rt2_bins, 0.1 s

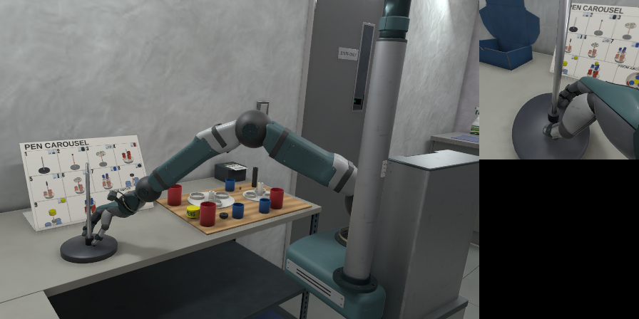R 599 543 41, -6 56 -83, 99 10 0, 53, tips 15 13 124, 21 80 126, 4 82 125. Camera -502 788 564, 80 -55 -24, -55 -83 7

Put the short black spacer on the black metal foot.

0 129 120 131 128 128 125 116 128 128 128 128 128 128 128 127 128
